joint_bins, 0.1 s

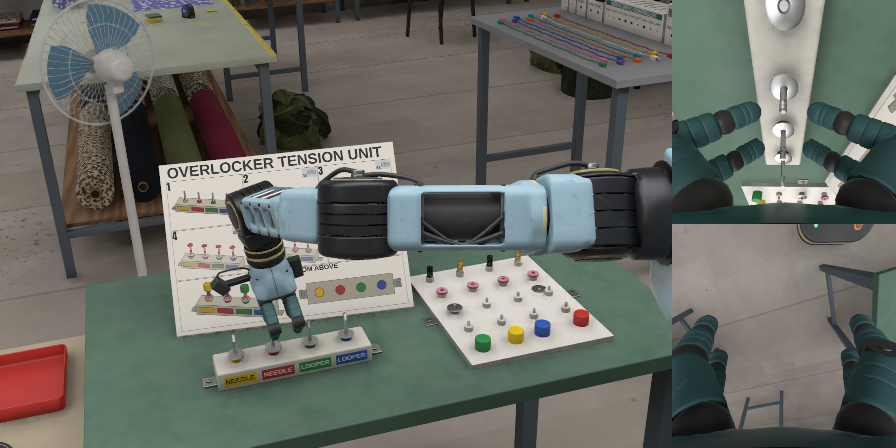R joints -2 119 18 122 -57 87 127, 360 -307 279, 0 0 -100, 0 100 0, 112, tips 19 -66 131, 19 66 131, -19 66 131, -19 -66 131. L joints 58 102 -80 76 -71 73 -13, 303 640 68, 3 -12 -99, 96 29 0, 33, tips 19 25 109, 19 -25 109, -19 -24 109, -19 24 109. Torso joints 721. Base. Camera -801 492 770, 90 5 -42, 3 -100 -5

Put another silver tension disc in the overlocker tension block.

128 128 128 128 128 128 128 255 128 128 128 128 128 128 128 128 128 128 128 128 128 128 128 129 128 128 128 77 128 128 128 128 128 128 128 128 128 128 128 128 128 128 128 128
